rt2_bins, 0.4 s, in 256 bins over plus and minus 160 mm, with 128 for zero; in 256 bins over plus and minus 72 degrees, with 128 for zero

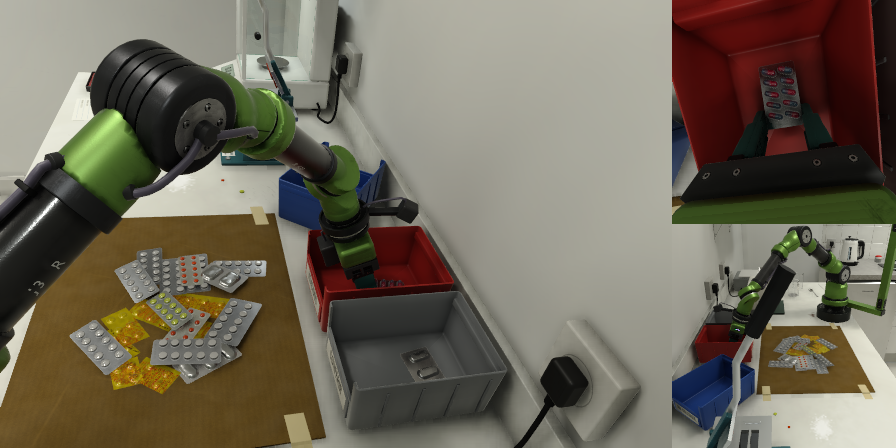R 572 -83 20, 25 -25 -93, -71 -71 0, 48. Camera 27 -295 539, 73 37 -58, 52 -84 12

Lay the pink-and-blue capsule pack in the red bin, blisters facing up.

0 128 128 128 128 128 128 93
